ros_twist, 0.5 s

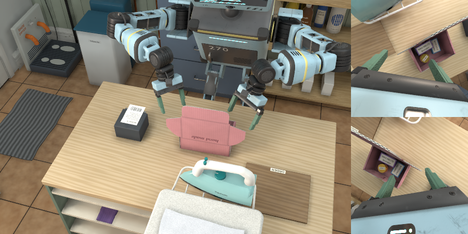R 575 -140 228, 29 27 -92, 67 -74 -1, 80. L 569 132 228, 31 -25 -92, -61 -79 2, 110. Base. Camera 1638 224 1363, -65 -22 -73, -28 96 -4

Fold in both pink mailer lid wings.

right_twist: {linear: {x: 0.020, y: 0.018, z: -0.060}, angular: {x: 0.00, y: 0.00, z: 0.00}}
right_gripper: {position: 0.080}
left_twist: {linear: {x: 0.021, y: -0.017, z: -0.062}, angular: {x: 0.00, y: 0.00, z: 0.00}}
left_gripper: {position: 0.080}
cmd_vel: {linear: {x: 0.000, y: 0.000}, angular: {z: 0.000}}
